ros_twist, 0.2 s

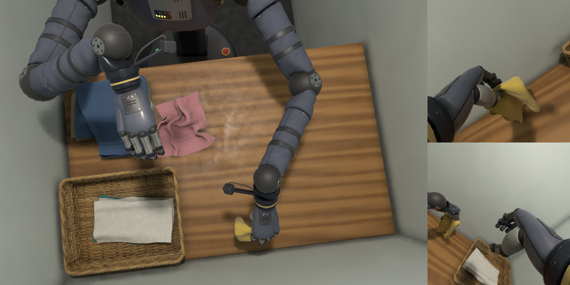R 538 6 482, 47 14 -87, 83 25 50, 40, tips 15 19 124, 21 74 126, 4 74 126, -12 75 122, -27 76 109. L 774 266 199, 28 1 -96, -96 -4 -28, 2, tips 19 -46 121, 23 -65 127, 4 -61 126, -13 -53 122, -28 -54 109. Base. Camera 604 134 1169, -10 0 -100, -2 100 0

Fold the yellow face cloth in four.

right_twist: {linear: {x: 0.000, y: 0.000, z: 0.000}, angular: {x: 0.00, y: 0.00, z: 0.00}}
right_gripper: {position: 0.040}
right_thumb: {thumb_x: 0.000, thumb_y: 0.000, thumb_z: 0.000}
right_index: {index_x: 0.000, index_y: 0.000, index_z: 0.000}
right_middle: {middle_x: 0.000, middle_y: 0.000, middle_z: 0.000}
right_ring: {ring_x: 0.000, ring_y: 0.000, ring_z: 0.000}
right_little: {little_x: 0.000, little_y: 0.000, little_z: 0.000}
left_twist: {linear: {x: -0.019, y: -0.001, z: -0.071}, angular: {x: 0.00, y: -0.07, z: -0.02}}
left_gripper: {position: 0.000}
left_thumb: {thumb_x: 0.000, thumb_y: 0.000, thumb_z: 0.000}
left_index: {index_x: 0.000, index_y: 0.000, index_z: 0.000}
left_middle: {middle_x: 0.000, middle_y: 0.000, middle_z: 0.000}
left_ring: {ring_x: 0.000, ring_y: 0.000, ring_z: 0.000}
left_little: {little_x: 0.000, little_y: 0.000, little_z: 0.000}
cmd_vel: {linear: {x: 0.000, y: 0.000}, angular: {z: 0.00}}
